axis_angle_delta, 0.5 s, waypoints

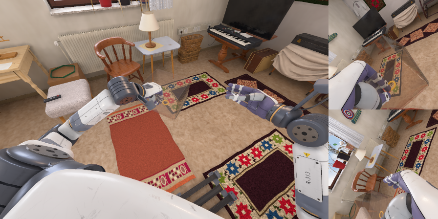R 523 -68 1161, 10 99 -9, 94 -12 -31, 96, tips 15 -12 123, 21 106 124, 4 106 125, -13 107 122, -28 104 102. L 482 208 1036, 25 -8 -97, -93 27 -26, 0, tips 15 -38 124, 22 -51 126, 4 -49 125, -12 -47 122, -27 -49 109. Head 22 50. Camera 122 29 1457, 59 24 -77, 38 -93 0

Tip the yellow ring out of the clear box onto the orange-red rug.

right position: 0.0 0.0 -2.3; rotation: 0.11 -0.03 -0.99 0.1
left position: 0.0 0.0 -2.3; rotation: -0.02 -1.00 -0.07 0.3; thumb: 0.1 -3.1 -1.5; index: -0.4 1.9 -0.9; middle: 0.0 0.6 -0.4; ring: 0.1 0.5 -0.3; little: 0.0 0.0 0.0
